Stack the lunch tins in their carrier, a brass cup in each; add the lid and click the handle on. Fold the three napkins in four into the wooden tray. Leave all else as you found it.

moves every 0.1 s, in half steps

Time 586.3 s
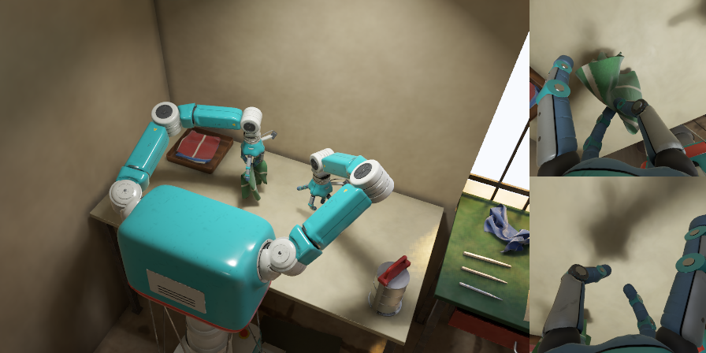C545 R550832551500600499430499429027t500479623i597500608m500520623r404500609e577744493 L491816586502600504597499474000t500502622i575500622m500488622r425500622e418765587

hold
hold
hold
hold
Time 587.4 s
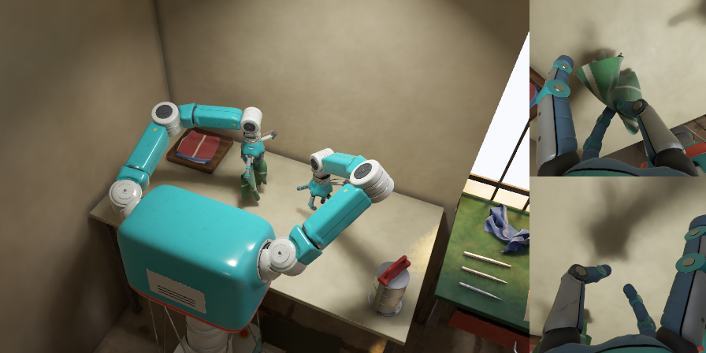C545 R550832551500600499430499429027t500479623i597500608m500520623r404500609e577744493 L491816586502600504597499474000t500502622i575500622m500488622r425500622e418765587

L508496510503502497500
L512498517503504495500
L515498522503504495500
L517496524503504495500
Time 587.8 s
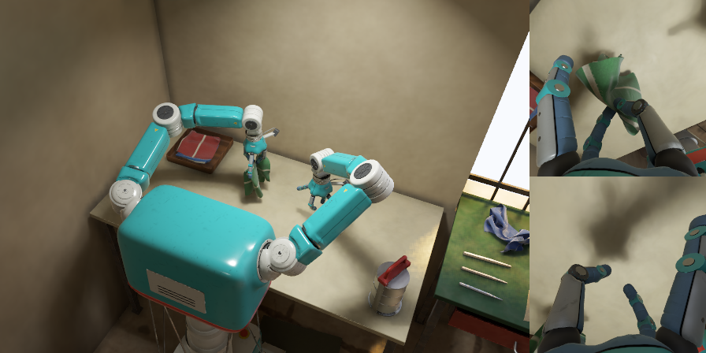C545 R550832551500600499430499429027t500479623i597500608m500520623r404500609e577744493 L494816591506600506596496471000t500502622i575500622m500488622r425500622e419765586

L518496527504506493500
L518498527504506493500
L518498529504506493500
L518496529504506493500
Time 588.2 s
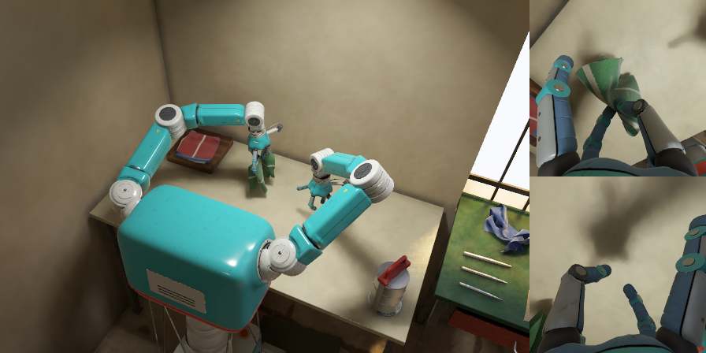C545 R550832551500600499430499429027t500479623i597500608m500520623r404500609e577744493 L499816597511599508594492467000t500502622i575500622m500489622r425500622e421767586

L518496527504506493500
L520498527504506493500
L518498527504506493500
L518498529504506493500
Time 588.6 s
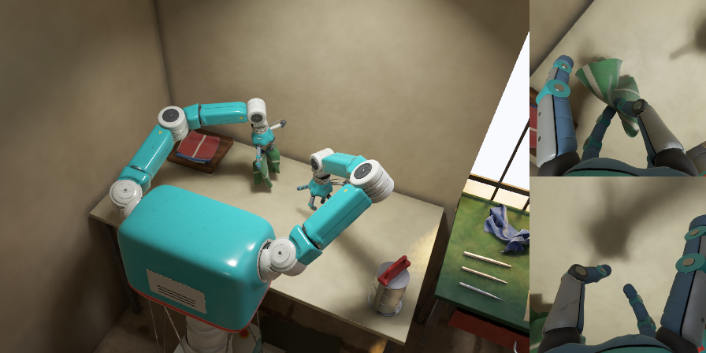C545 R550832551500600499430499429027t500479623i597500608m500520623r404500609e577744493 L503816604517598510592488462000t500502622i575500622m500489622r425500622e423768586

L518500529504504493500
L516504528502502492500
L516504528502502492500
L514506530501500494500
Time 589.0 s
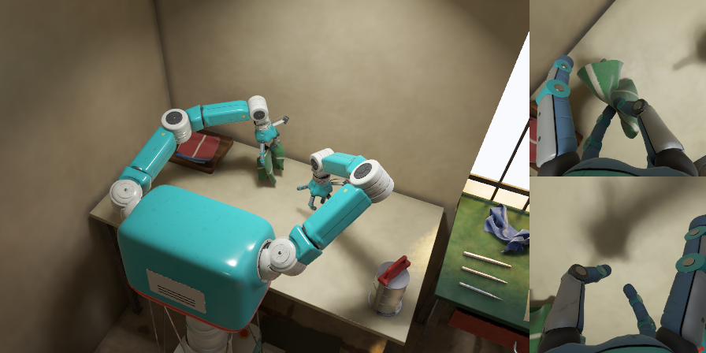C545 R550832552500600499430499429027t500479623i597500608m500520623r404500609e577744493 L507817610522597511590484460000t500502622i575500622m500489622r425500622e426771585

L514508530501500494500
L512510529501500494500
L512510529501500496500
L508510529501500494500
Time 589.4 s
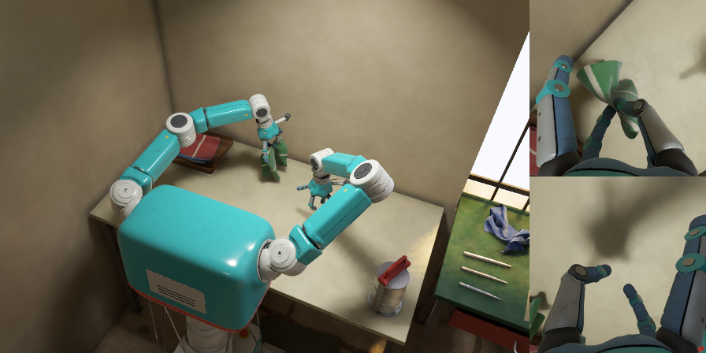C545 R550832551500600499430499429027t500479623i597500608m500520623r404500609e577744493 L510820617525596511590481460000t500502622i575500622m500489622r425500622e429774584

L502512525501500494500
L487516520499500494500
L478518513
L471516512499500496500
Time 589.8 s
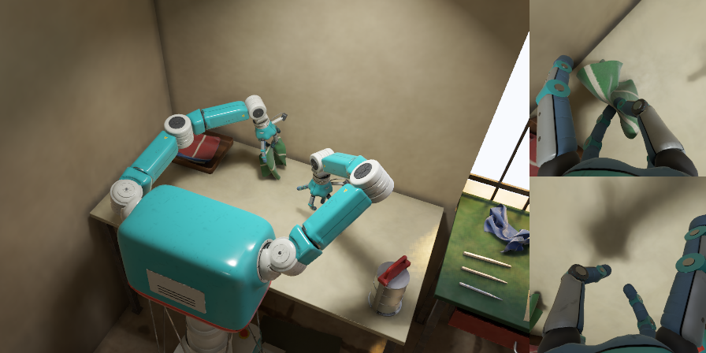C545 R550832552500600499430499429027t500479623i597500608m500520623r404500609e577744493 L507824622529595511589477460000t500502622i575500622m500489622r425500622e427777586

L471516510499500496500
L469514509
L469510511499502498500
L468508513497502497500
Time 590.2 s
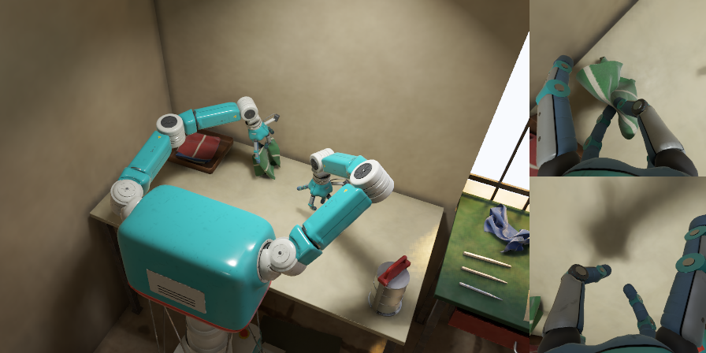C545 R550832551500600499430499429027t500479623i597500608m500520623r404500609e577744493 L501827624531594509588475460000t500502622i575500622m500489622r425500622e419779589

L469508511
L469510511499500498500
L468508513
L466510513499500498500
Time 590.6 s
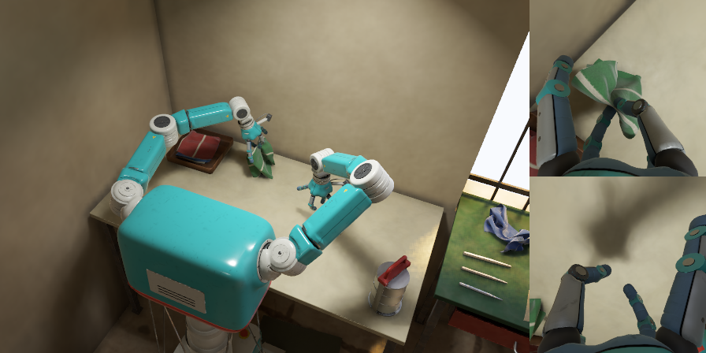C545 R550832551500600499430499429027t500479623i597500608m500520623r404500609e577744493 L494830628533594508588473460000t500502622i575500622m500489622r425500622e412781591

L469508511
L468508513499500498500
L469510511
L466510513499500498500
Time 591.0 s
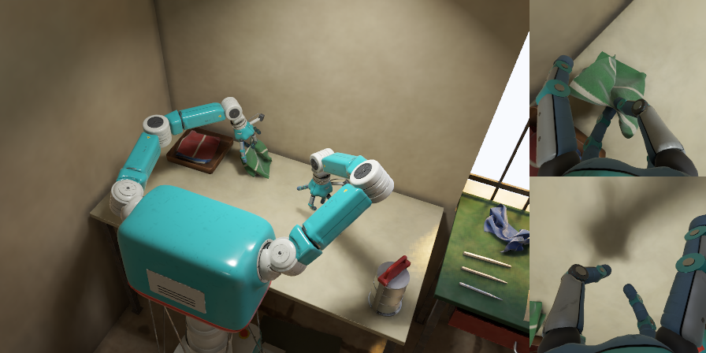C545 R550832551500600499430499429027t500479623i597500608m500520623r404500609e577744493 L487833630534594507587471460000t500502622i575500622m500489622r425500622e406783592

L468508513
L469510511499500498500
L469510511
L471514512498500500500
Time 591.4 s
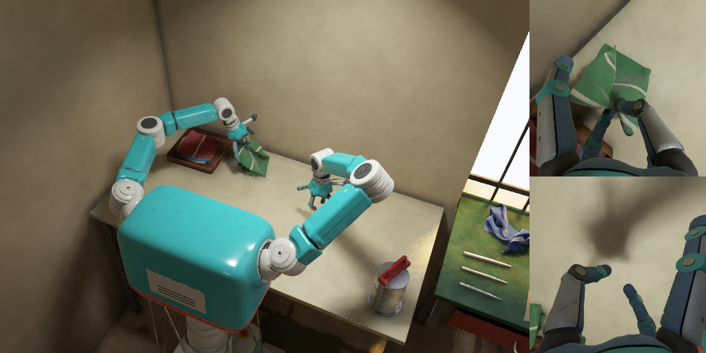C545 R550832551500600499430499429027t500479623i597500608m500520623r404500609e577744493 L480836633535593506587470461000t500502622i575500622m500489622r425500622e400785593

L473516510499500498500
L473518510499500498500
L473520510
L473518510498500500500
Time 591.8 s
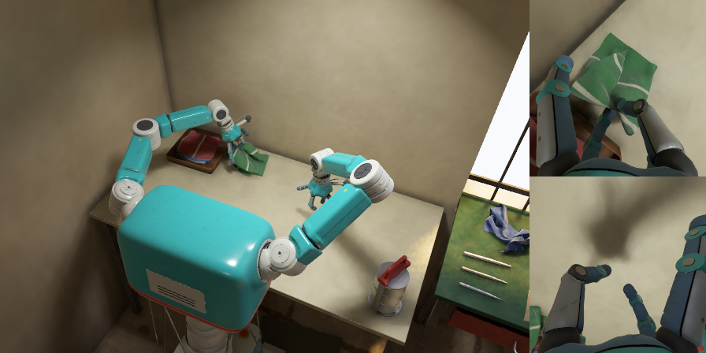C545 R550832551500600499430499429027t500479623i597500608m500520623r404500609e577744493 L475841636536593505586468461000t500502622i575500622m500489622r425500622e396788594

L473520510
L473520510499502498500
L475520509
L477516509
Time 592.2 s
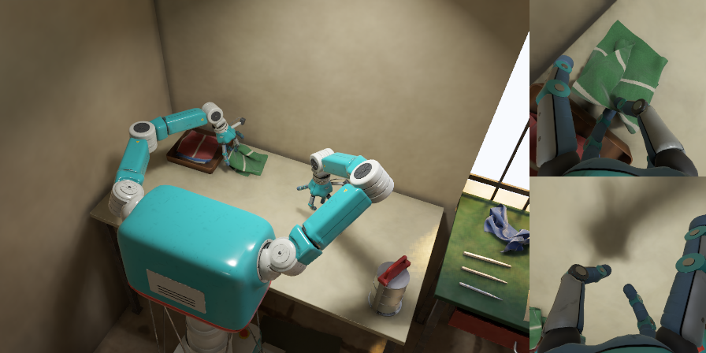C545 R550832551500600499430499429027t500479623i597500608m500520623r404500609e577744493 L469846639538593503586467460000t500502622i575500622m500489622r425500622e392791593

L480512508
L485510505498500500500
L489506502
L494502501
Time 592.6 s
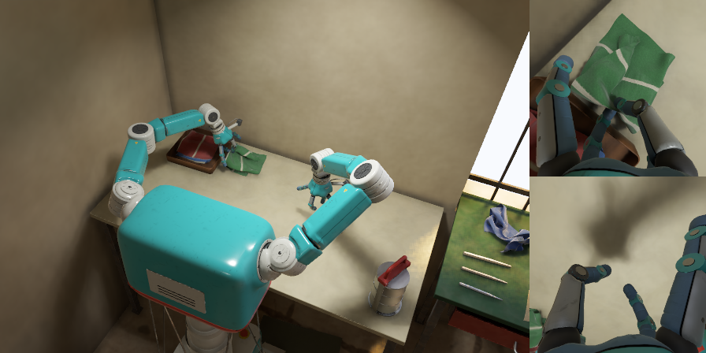C545 R550832551500600499430499429027t500479623i597500608m500520623r404500609e577744493 L466848640538593502586466461000t500502622i575500622m500489622r425500622e390793593

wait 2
L500496498
hold
L500498498
L498500500
L496504499
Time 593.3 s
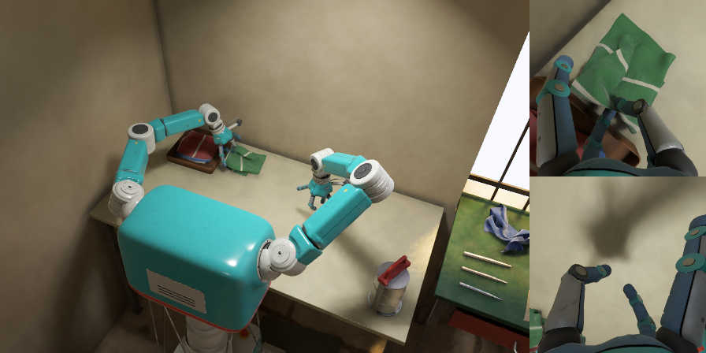C545 R550832551500600499430499429027t500479623i597500608m500520623r404500609e577744493 L466848640538593503586466461000t500502622i575500622m500489622r425500622e390793593

L496506499
L496508501
L496508501
L496506501498500500500
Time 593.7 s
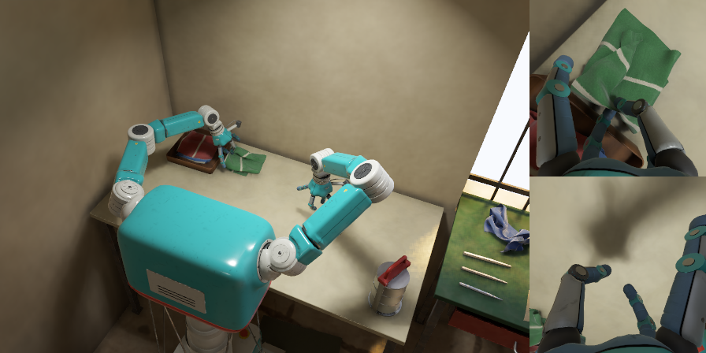C545 R550832551500600499430499429027t500479623i597500608m500520623r404500609e577744493 L465851640538593502586466461000t500502622i575500622m500489622r425500622e390794593

L496506501
L496506499
L496508499
L494508501
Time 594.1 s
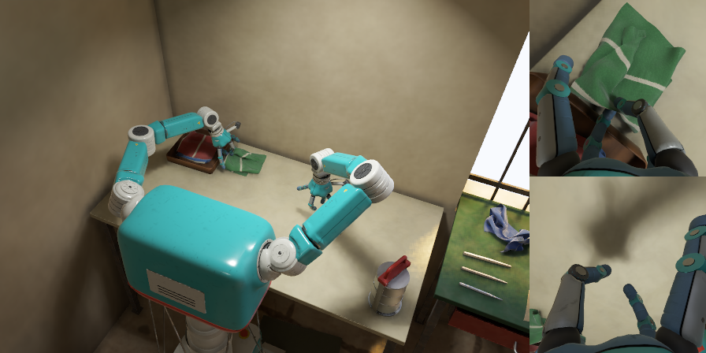C545 R550832551500600499430499429027t500479623i597500608m500520623r404500609e577744493 L465853641538593502586466461000t500502622i575500622m500489622r425500622e390795593

L494508501
L496508501
L496508501
L494508501
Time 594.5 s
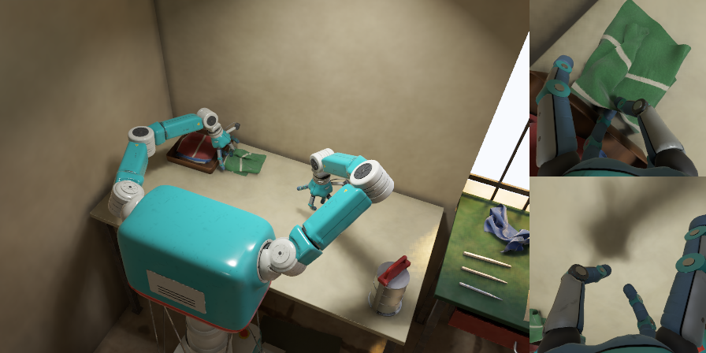C545 R550832551500600499430499429027t500479623i597500608m500520623r404500609e577743493 L464854641538593502585466461000t500502623i575500622m500490622r425500622e390796593

L498496500
hold
hold
hold
hold
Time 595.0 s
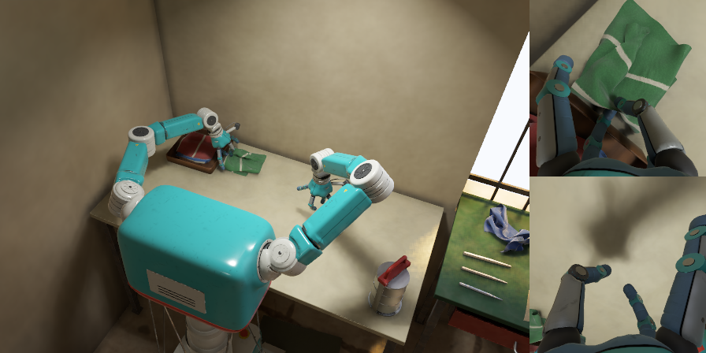C545 R550832551500600499430499429027t500479623i597500608m500520623r404500609e577744493 L464854641538593502586466461000t500502623i575500622m500489622r425500622e390796593

hold
L501490496498500500500
L505480495
L510468494
L510462492
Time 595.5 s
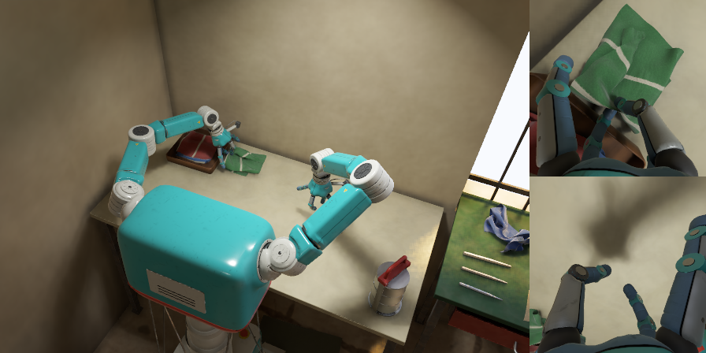C545 R550832551500600499430499429027t500479623i597500608m500520623r404500609e577744493 L465851640538593501586465461000t500502623i575500622m500489622r425500622e390794593

L512458491500500502500t500481487m500526482
L513456489501500504500t500487492i499500501m500518490r501500500
L513456487501500506500t500490494m500514492
L513454487501500506500i499500500
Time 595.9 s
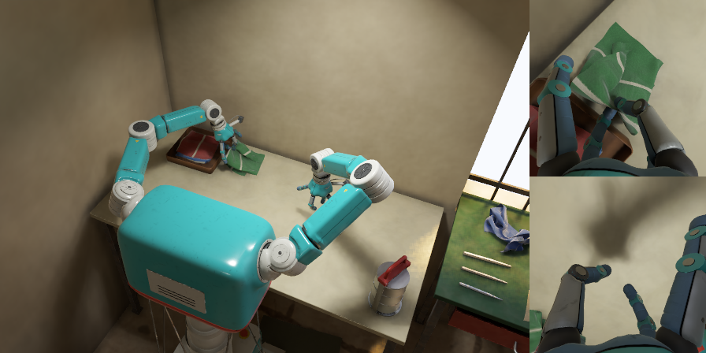C545 R550832551500600499430499429027t500479623i597500608m500520623r404500609e577743493 L468842638535594501587468461000t500503623i575500622m500489622r426500622e392789594

L513454487503500507500r499500500
L513456487503500507500
L511456486503500507500i501500500
L513456487503500507500
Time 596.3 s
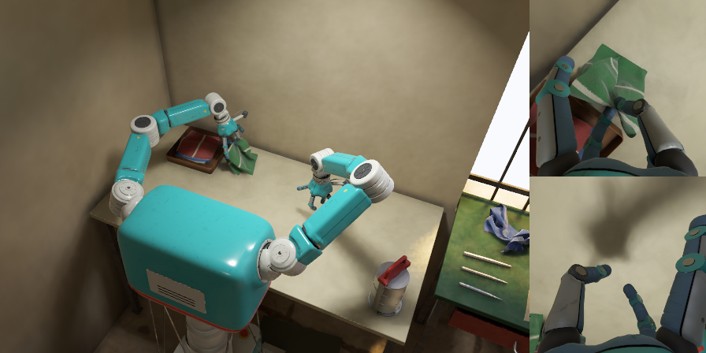C545 R550832551500600499430499429027t500479623i597500608m500520623r404500609e577744493 L471833636530595503588473461000t500503623i575500622m500489622r425500622e395784593

L513456487502500509500
L514458483500500508500
L518464475501500506500
L522474468499500504500
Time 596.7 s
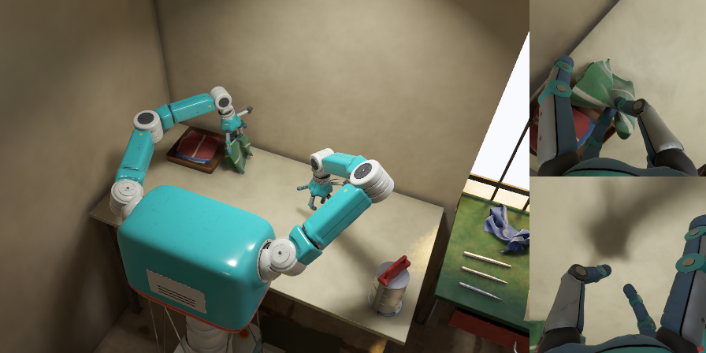C545 R550832551500600499430499429027t500479623i597500608m500520623r404500609e577744493 L474825632525597504589478461000t500503623i575500622m500489622r425500622e399778593

L523482464499500504500
L523488462
L524492460498500501500
L522496460498502501500
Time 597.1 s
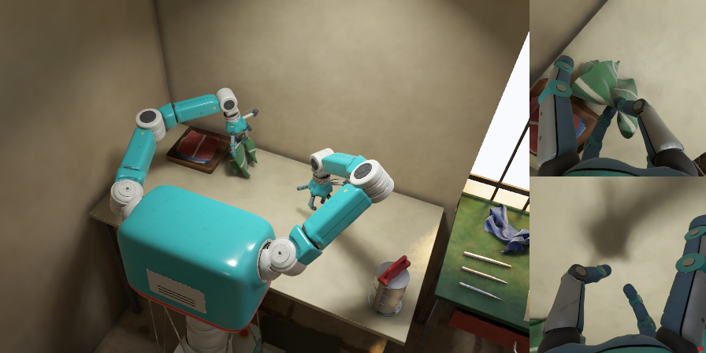C545 R550832551500600499430499429027t500479623i597500608m500520623r404500609e577744493 L479823624523597503590480461000t500503623i575500622m500489622r425500622e402776592

L522496460497502503500
L523494462
L524494460498500501500
L524494458498500501500
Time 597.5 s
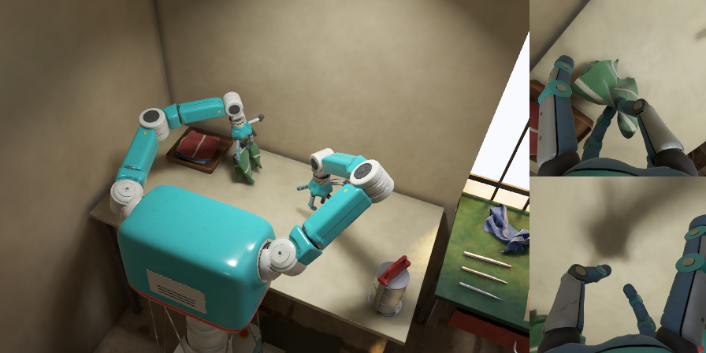C545 R550832551500600499430499429027t500479623i597500608m500520623r404500609e577744493 L484822616521598501590481461000t500503623i575500622m500489622r425500622e405775592

L524494460498500501500
L523494462498500501500
L524496460497502503500
L524496460
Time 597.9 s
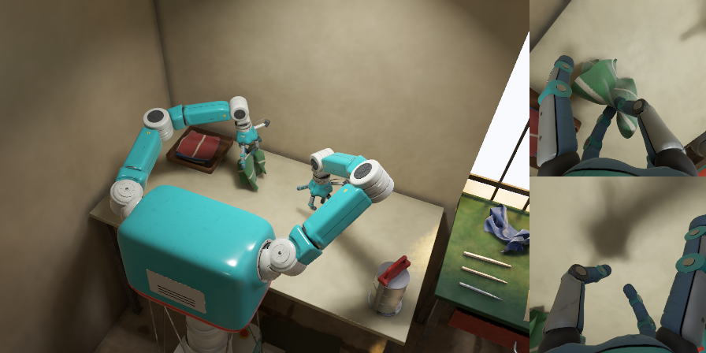C545 R550832551500600499430499429027t500479623i597500608m500520623r404500609e577744493 L489822607519598499590482461000t500503623i575500622m500489622r425500622e409775591

L524494460500500502500
L522494460500500502500
L522494460497500503500
L524496460
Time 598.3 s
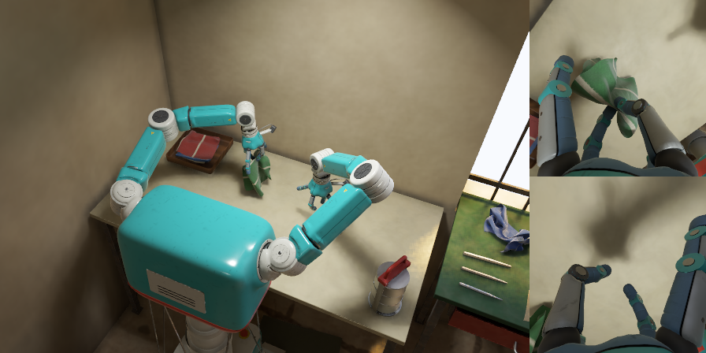C545 R550832551500600499430499429027t500479623i597500608m500520623r404500609e577744493 L494821599517598498590483461000t500503623i575500622m500489622r425500622e414774590

L523494462498500501500
L521494462498502501500
L524494460498502501500
L524496458
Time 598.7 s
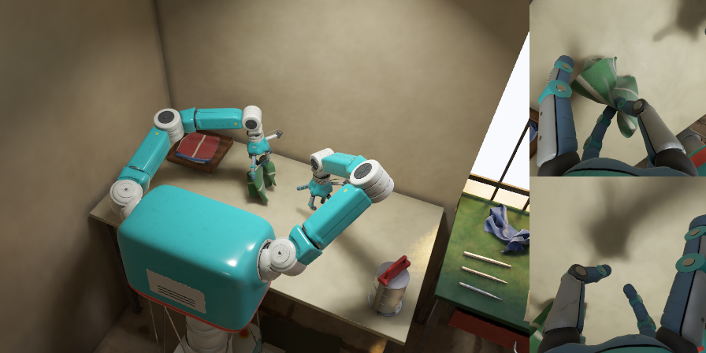C545 R550832551500600499430499429027t500479623i597500608m500520623r404500609e577744493 L499821592516599496590484460000t500503623i575500622m500489622r425500622e419773588

L524494460498500501500
L521494462497500503500
L521498462
L517504463498500501500
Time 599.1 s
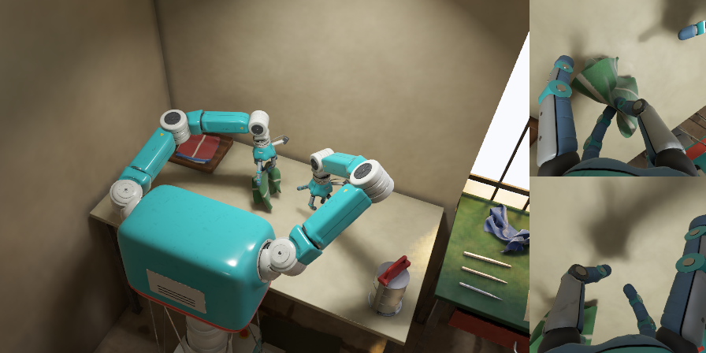C545 R550832551500600499430499429027t500479623i597500608m500520623r404500609e577744493 L504821582514599494591485460000t500503623i575500622m500489622r425500622e425772586

L499514477497502497500
L482524498496500491500
L469526511496500489500
L464522512496500491500
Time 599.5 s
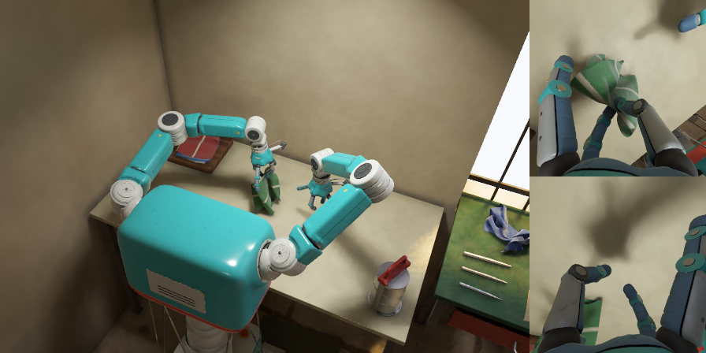C545 R550832552500600499430499429027t500479623i597500608m500520623r404500609e577744493 L502826581519598492590480460000t500503623i575500622m500489622r425500622e420776588

L462516514497500493500
L459512515497500495500
L459512515497500495500
L461512516
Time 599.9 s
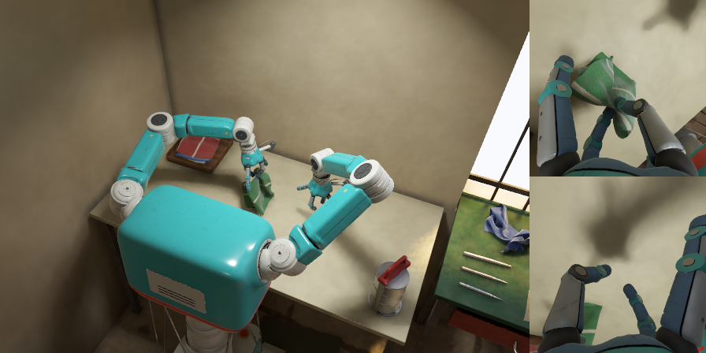C545 R550832551500600499430499429027t500479623i597500608m500520623r404500609e577744493 L494829584523597489589475461000t500503623i575500622m500489622r425500622e409779592

L461512516499500496500e453506508
L459512515499500496500
L458514515499500496500
L461512516497500495500
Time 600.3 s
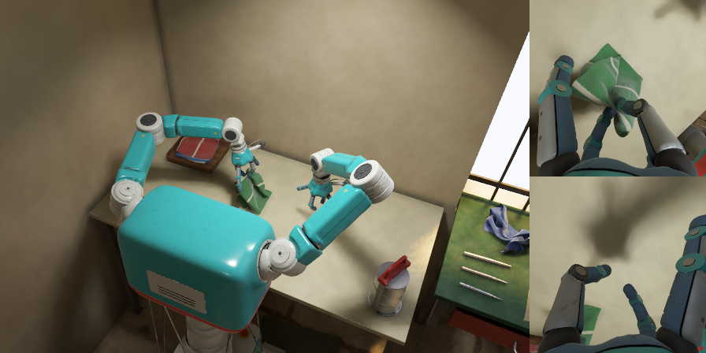C545 R550832551500600499430499429027t500479623i597500608m500520623r404500609e577744493 L485833588526596488588471461000t500503623i575500622m500489622r425500622e399781593

L461514516497500495500
L464518514
L466524513499500498500
L471528510
